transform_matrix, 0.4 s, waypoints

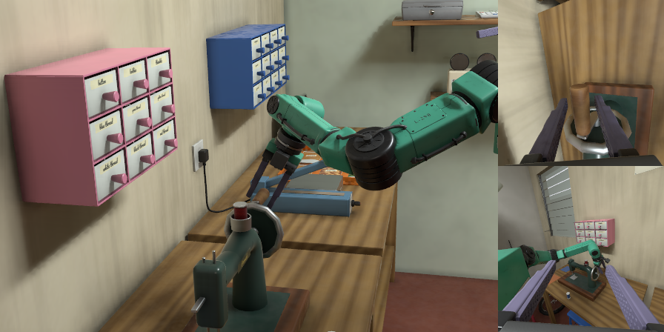R 323 -95 593, 7 100 -7, 97 -8 -21, 80. L 499 450 245, 33 33 -88, -62 -63 -47, 43. Camera -723 1153 752, 84 -46 -29, -49 -87 -4
right matrix: 0.212 0.975 0.068 0.323 0.055 -0.082 0.995 -0.095 0.976 -0.207 -0.071 0.593; gripper: 0.080
left matrix: 0.710 -0.623 0.327 0.499 -0.704 -0.628 0.333 0.450 -0.002 -0.466 -0.885 0.245; gripper: 0.043

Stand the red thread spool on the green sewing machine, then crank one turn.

right matrix: 0.211 0.975 0.068 0.323 0.054 -0.081 0.995 -0.095 0.976 -0.206 -0.070 0.593
left matrix: 0.706 -0.626 0.330 0.500 -0.708 -0.623 0.332 0.451 -0.002 -0.468 -0.884 0.241; gripper: 0.037
